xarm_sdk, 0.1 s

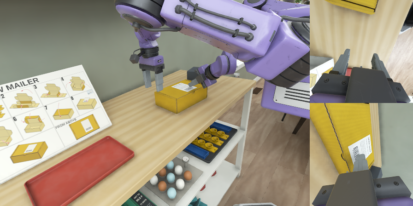R 499 -30 106, 83 -5 -56, 56 -2 83, 0. L 508 217 172, 0 -1 -100, -100 2 0, 59. Base. Camera -9 668 423, 68 -59 -43, -69 -72 -10
right.set_servo_cartesian([498.6, -29.6, 105.6, 124.2, 0.4, 86.8])
right.set_gripper_position(0)
left.set_servo_cartesian([507.5, 216.7, 172.4, 179.9, -0.4, -91.1])
left.set_gripper_position(538)
base.move(0.0, 0.0, 0.0)

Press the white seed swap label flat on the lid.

right.set_servo_cartesian([512.6, -30.6, 85.9, 123.8, 0.3, 87.0])
left.set_servo_cartesian([507.3, 216.6, 172.7, 179.9, -0.4, -91.1])
base.move(-0.1, 0.0, 0.0)
